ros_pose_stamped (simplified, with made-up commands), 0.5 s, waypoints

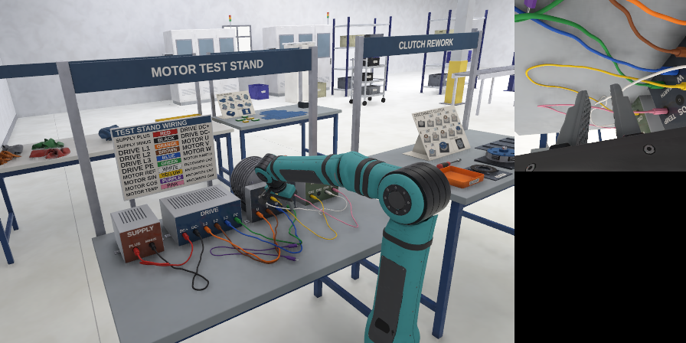R 602 -74 140, 20 -48 -85, 93 37 1, 24. Base. Camera -438 643 735, 82 -46 -33, -51 -86 -5
pose: {position: {x: 0.6020, y: -0.0735, z: 0.1397}, orientation: {x: 0.542, y: 0.796, z: -0.147, w: 0.228}}
gripper: {position: 0.0238}
base: {forward: 0.0000, left: 0.0000, turn_left: 0.000}

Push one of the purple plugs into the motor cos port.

pose: {position: {x: 0.5468, y: -0.0193, z: 0.0971}, orientation: {x: 0.755, y: 0.602, z: -0.204, w: 0.163}}
